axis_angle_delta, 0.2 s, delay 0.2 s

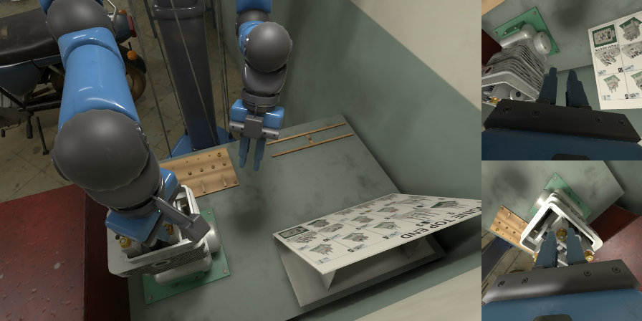R 652 -33 305, -1 -1 -100, 88 -47 0, 20. L 527 137 276, 39 -16 -91, 39 92 0, 20. Base. Camera 803 72 714, -54 9 -84, 15 99 1

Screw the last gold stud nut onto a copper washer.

right position: 0.0 0.0 0.3; rotation: 0.01 0.00 1.00 49.3
left position: 0.0 0.0 0.0
base: 0.0 0.0 0.0
